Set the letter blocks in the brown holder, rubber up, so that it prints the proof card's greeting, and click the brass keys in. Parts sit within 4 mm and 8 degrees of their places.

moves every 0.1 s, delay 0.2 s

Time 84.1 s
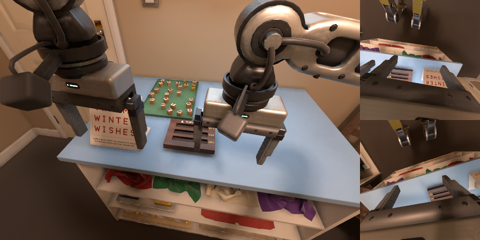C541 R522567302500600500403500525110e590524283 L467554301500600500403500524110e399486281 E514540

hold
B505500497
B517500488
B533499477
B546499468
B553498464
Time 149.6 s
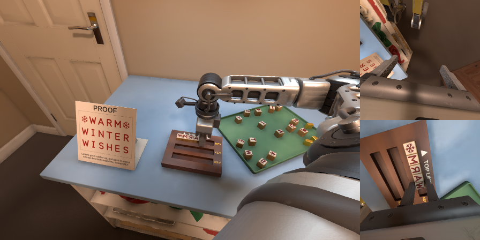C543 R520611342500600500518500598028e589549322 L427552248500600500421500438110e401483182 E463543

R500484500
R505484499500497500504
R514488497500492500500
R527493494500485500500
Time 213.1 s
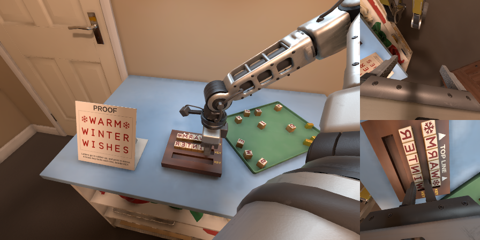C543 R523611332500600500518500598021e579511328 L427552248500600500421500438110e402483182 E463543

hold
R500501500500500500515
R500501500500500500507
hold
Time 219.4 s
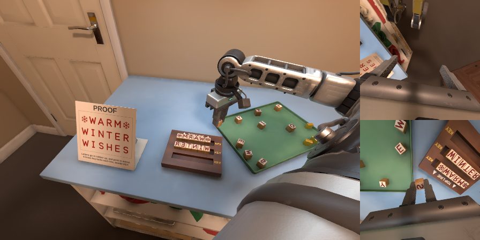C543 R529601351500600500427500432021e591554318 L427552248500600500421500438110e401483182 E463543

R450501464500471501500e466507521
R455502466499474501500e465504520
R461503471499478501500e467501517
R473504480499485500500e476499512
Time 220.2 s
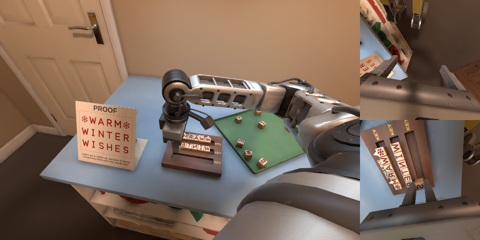C543 R498603327500600500482500402021e569559330 L427552248500600500421500438110e401483182 E463543

hold
hold
hold
R500503500
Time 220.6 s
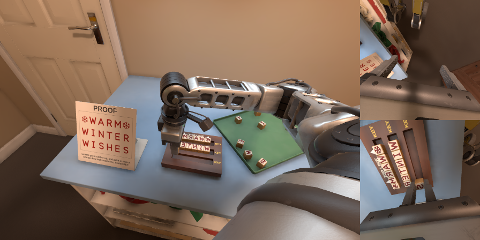C543 R497604327500600500481500402021e569559330 L427552248500600500421500438110e401483182 E463543

R500507500
R500509500
R500509500
R500508500
R500507500
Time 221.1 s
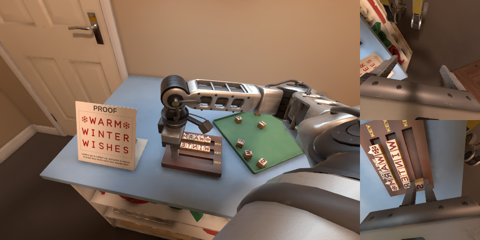C543 R497606327500600500481500402021e569560329 L427552248500600500421500438110e401483182 E463543

R500506500
R500505500
R500505500
R499506500
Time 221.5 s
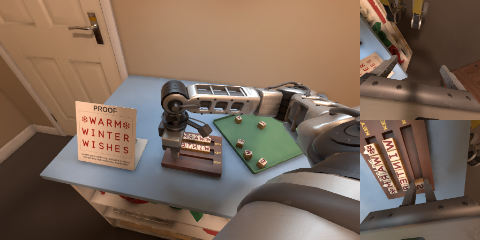C543 R497609327500600500481500402021e569561329 L427552248500600500421500438110e401483182 E463543

R498505500
R498504501
hold
hold
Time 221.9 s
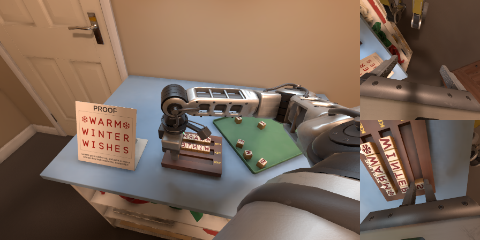C543 R497612327500600500481500402021e569562329 L427552248500600500421500438110e401483182 E463543

hold
R500501500500500500514
R500501500500500500507
hold
hold
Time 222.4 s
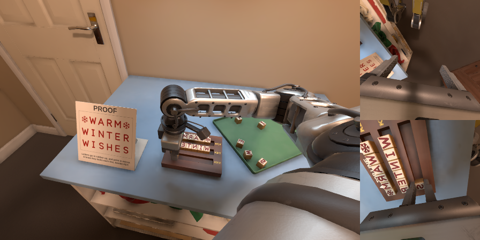C543 R497612327500600500481500402035e568562329 L427552248500600500421500438110e401483182 E463543

R500498500
R501494500
R500489501
R500484500
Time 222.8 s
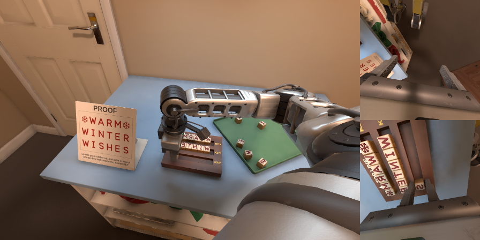C543 R497611327500600500481500402028e569561329 L427552248500600500421500438110e401483182 E463543

R503483500500503500504
R509487502500508500500
R518493505500516500500
R528498507500526500500
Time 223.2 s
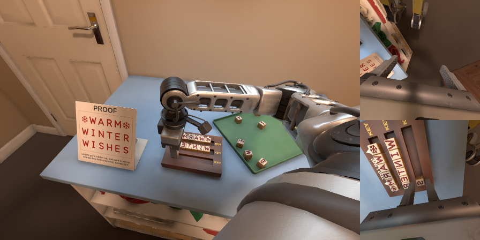C543 R498605327500600500478500402032e570559330 L427552248500600500421500438110e401483182 E463543

R536500509500535500500
R541500510500539500500
R543500510500540500500
R543500510500541500500
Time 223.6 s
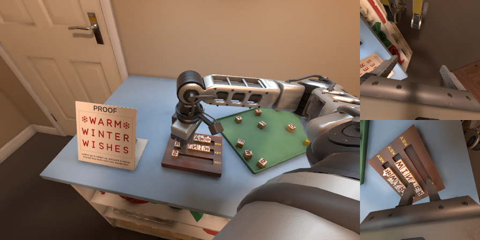C543 R511604331500600500439500420032e585551325 L427552248500600500421500438110e401483182 E463543

R543500510500541500500
R543500510499541500500
R543499511500541500500
R544500511500541500500
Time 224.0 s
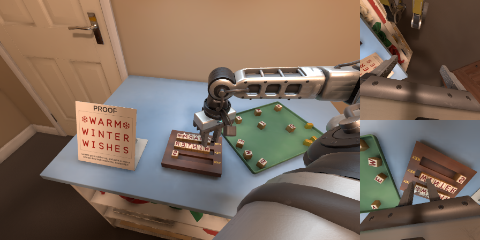C543 R529604335500600500405500470032e599533315 L427552248500600500421500438110e401483182 E463543

R542501510500539500500
R537502509500535500500
R529504507500528500500
R518505504500517500500
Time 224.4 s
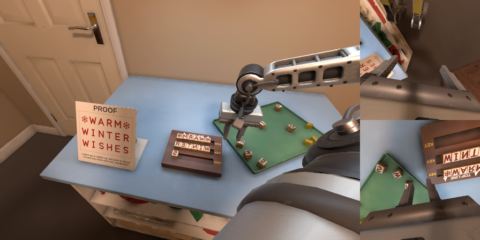C543 R548604340500600500404500529032e604517307 L427552248500600500421500438110e401483182 E463543

R509504502500508500500
R503503501500503500500
R501502500
hold
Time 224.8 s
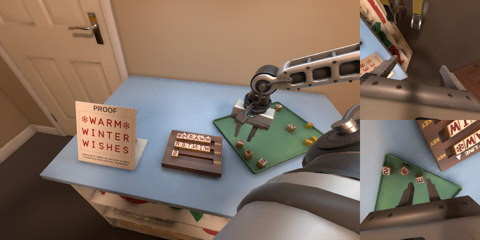C543 R555606342500600500414500551032e605514305 L427552248500600500421500438110e401483182 E463543

hold
R500504500
R500508500
R500511500
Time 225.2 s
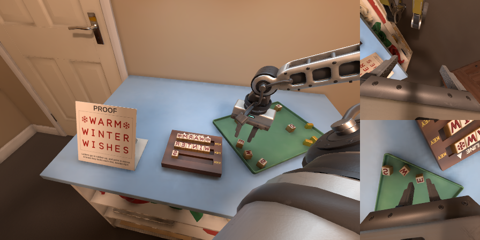C543 R555607342500600500414500551032e605515305 L427552248500600500421500438110e401483182 E463543

R500512500
R500511500
R500509500
R499507500
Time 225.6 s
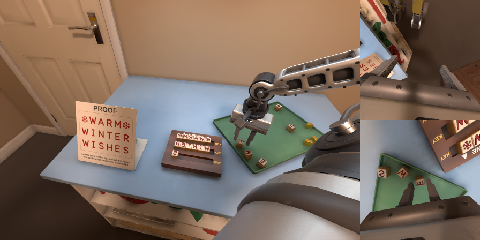C543 R555612342500600500414500550032e604517307 L427552248500600500421500438110e401483182 E463543

R500504500
R500502500
hold
R500500500
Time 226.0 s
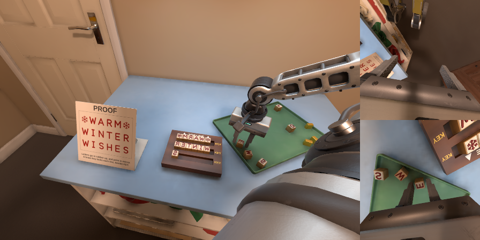C543 R555614342500600500414500551032e604518308 L427552248500600500421500438110e401483182 E463543

R500500500500500500480
hold
hold
hold
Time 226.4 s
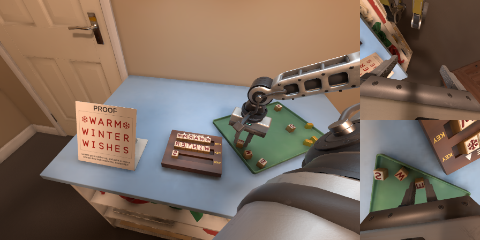C543 R555614342500600500414500551021e604518308 L427552248500600500421500438110e401483182 E463543

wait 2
R500496500
R500491500
R500484500
R499479500500501500500e503492492
R496477499500503500500e503494492
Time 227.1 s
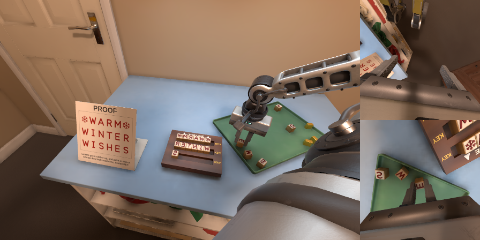C543 R555611342500600500414500551021e604516306 L427552248500600500421500438110e401483182 E463543

R490479497500507500500
R476486493500516500500
R460493489500526500500
R448498485499534500500
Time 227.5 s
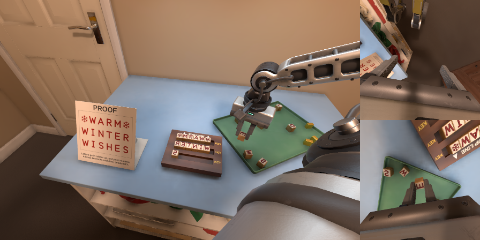C543 R551602341500600500418500558021e605516305 L427552248500600500421500438110e401483182 E463543

R441500483500540500500
R438501483500542500500
R438501483500542500500e456567532
R443502484500539500500e449554527
